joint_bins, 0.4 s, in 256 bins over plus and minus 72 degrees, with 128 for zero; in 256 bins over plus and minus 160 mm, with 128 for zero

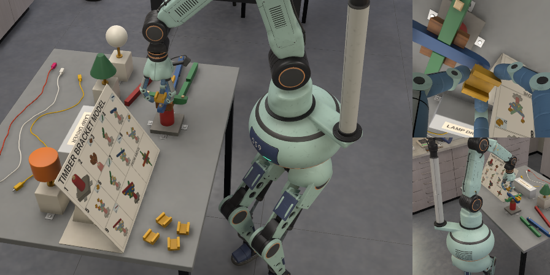R joints 33 5 120 8 47 -82, 316 -204 176, 2 1 -100, 72 69 2, 34, tips 0 -24 146, 23 13 146, -22 13 146. Torso joints 249. Base. Camera 955 967 1225, -42 -60 -68, -82 58 -1

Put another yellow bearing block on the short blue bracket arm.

128 129 128 128 127 127 35 128 128 128 128 128 128 128 128 128 128 128 128 128
